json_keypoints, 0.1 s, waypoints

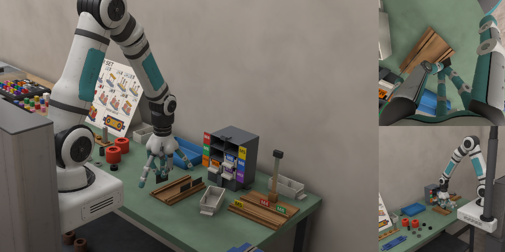R 451 43 79, 2 1 -100, 18 98 1, 2, tips 0 -8 146, 100 -32 139, 6 7 147, -6 7 147, -100 -33 140. Base. Camera -561 -976 852, 69 62 -38, 68 -73 4
{"arm": {"points": [448.6, 41.7, 199.4, 449.5, 31.9, 79.3, 453.4, 53.2, 79.5], "thumb": [0.0, -7.6, 145.8], "index": [100.0, -32.5, 139.3], "middle": [6.4, 6.8, 147.4], "ring": [-6.2, 7.1, 147.1], "little": [-99.9, -32.7, 139.8]}, "base": [0.0, 0.0, 0.000]}

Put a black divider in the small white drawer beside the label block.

{"arm": {"points": [460.0, 7.2, 212.4, 462.2, -3.3, 92.5, 472.7, 13.7, 92.9], "thumb": [0.0, -3.5, 143.1], "index": [94.8, -30.7, 142.3], "middle": [1.6, 1.7, 143.5], "ring": [-1.5, 2.7, 143.6], "little": [-97.5, -31.5, 140.9]}, "base": [0.1, 0.3, 0.000]}
